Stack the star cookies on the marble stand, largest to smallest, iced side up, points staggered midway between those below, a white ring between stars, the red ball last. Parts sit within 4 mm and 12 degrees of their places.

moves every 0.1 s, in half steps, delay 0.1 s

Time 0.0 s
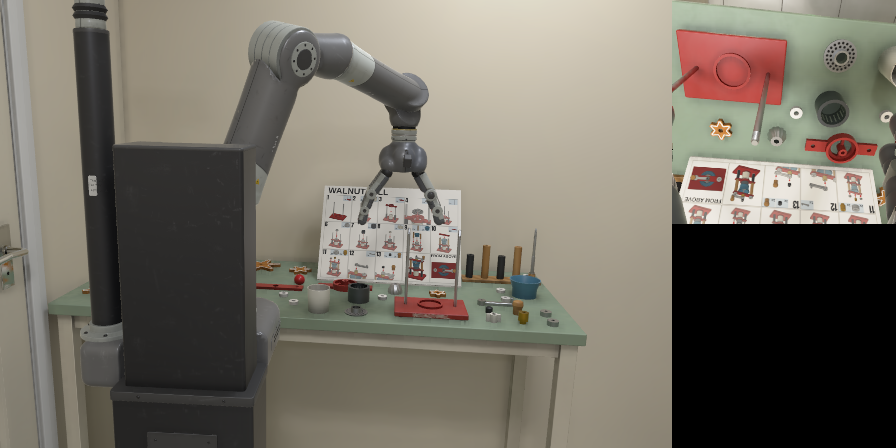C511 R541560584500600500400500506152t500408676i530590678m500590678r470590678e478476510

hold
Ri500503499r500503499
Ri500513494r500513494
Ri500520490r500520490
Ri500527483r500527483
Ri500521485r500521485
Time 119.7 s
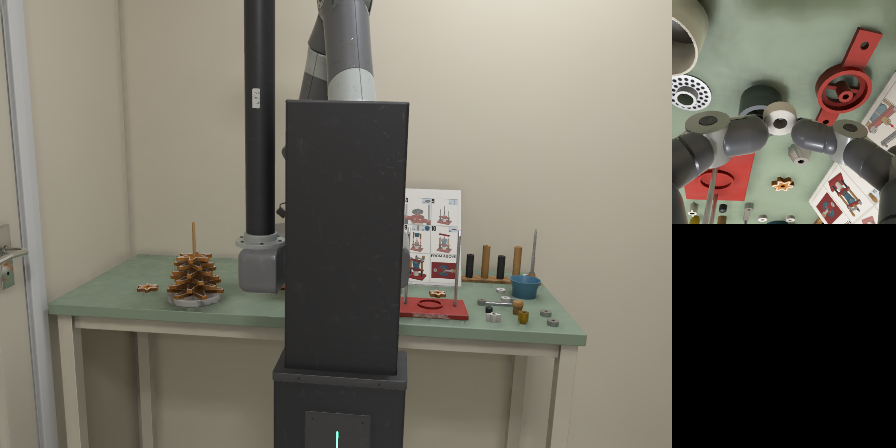C511 R494590615524597510493492599014t500477658i530599675m500515660r470595676e504442559

R403466491499482502500i500497501
R403464491498478500500
R403464491500474500500
R403464491500472500500
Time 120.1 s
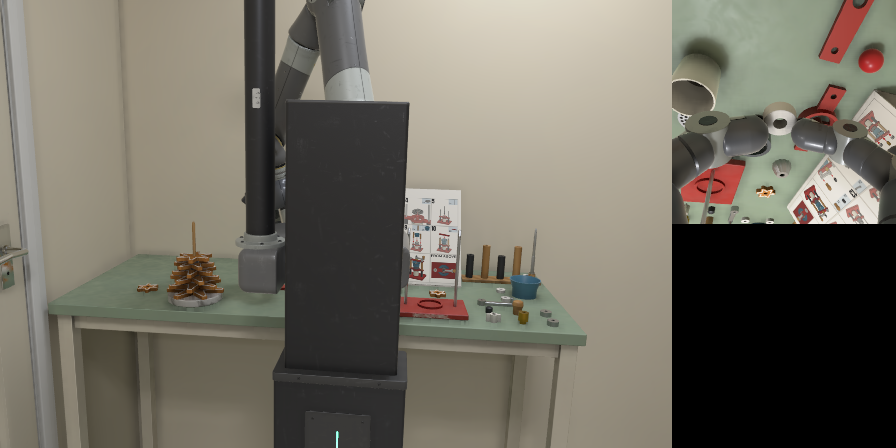C511 R472583613523597512481492598014t500477658i530595676m500515660r470595676e499441555

R405464491498474500500
R405464493499474502500
R403464493500474502500e486506510
R403464493500474500500
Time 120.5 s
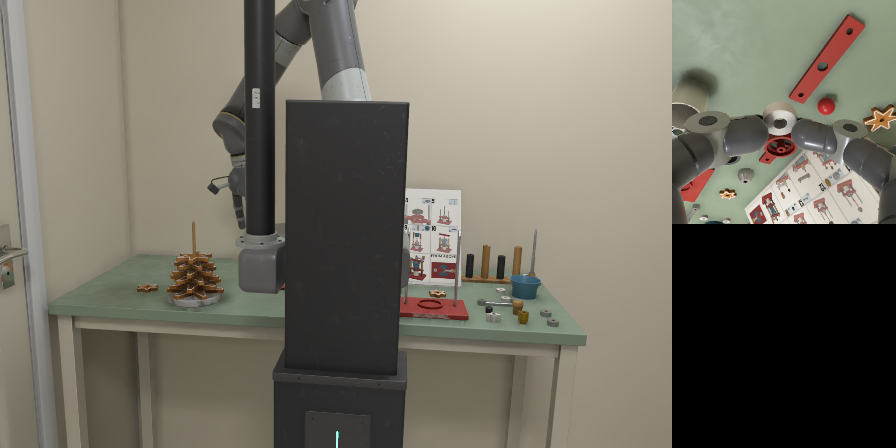C511 R451574611519597516461492592014t500477658i530594676m500515660r470595676e495441554

R403466493500474500500
R403470493500474500500
R408474494500476500500
R416482494499478502500
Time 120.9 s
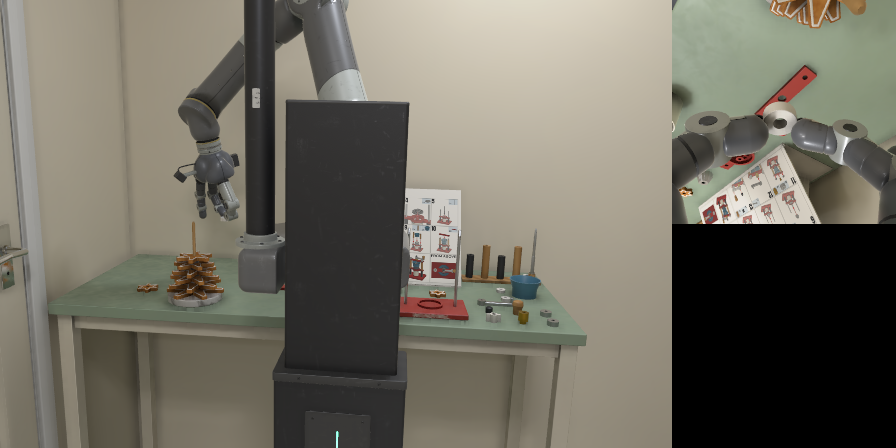C511 R429567609516597520444492582014t500477658i530594676m500515660r470595676e490443558

R431490495500482502500
R450496496
R465500499500496500500
R484502500
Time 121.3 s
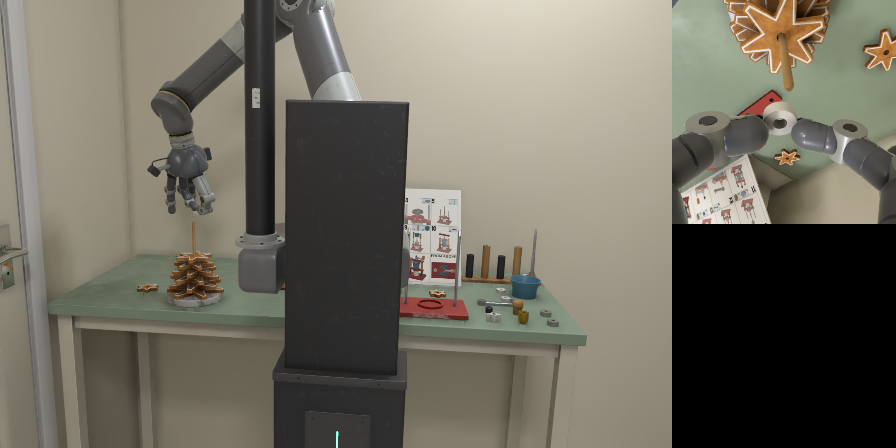C511 R413564608513597522434492574014t500477658i530594676m500515660r470595676e483447562

R496502501500500502500
hold
R502498500
hold
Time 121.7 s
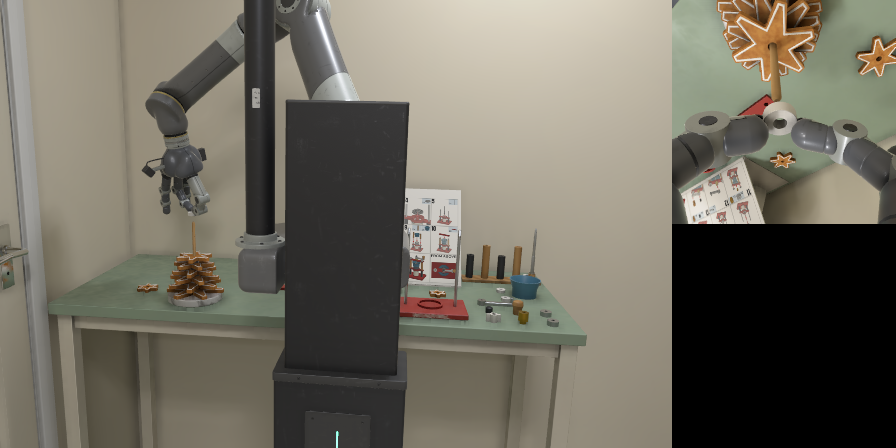C511 R411564608513597522433492574014t500477658i530594676m500515660r470595676e482448563

hold
R502508500
R502516500
R502520500
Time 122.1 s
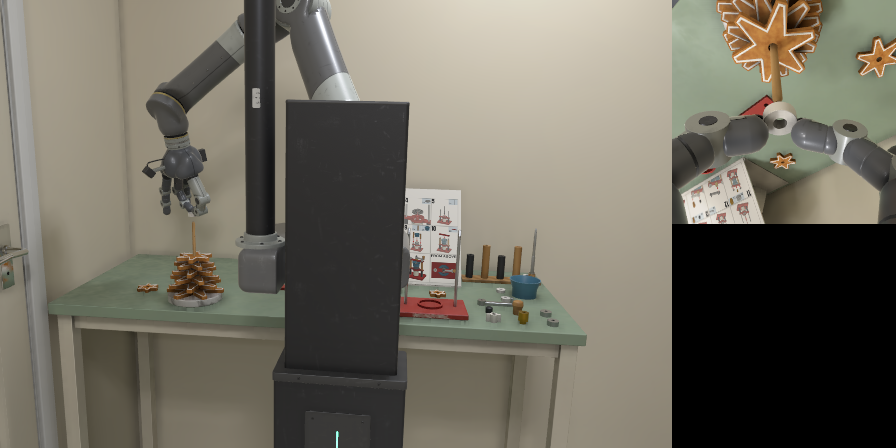C511 R411566608513597522433492574014t500477658i530594676m500515660r470595676e482448563

R502518501
R502518501
R500520500
R500528498t500504499m500492496
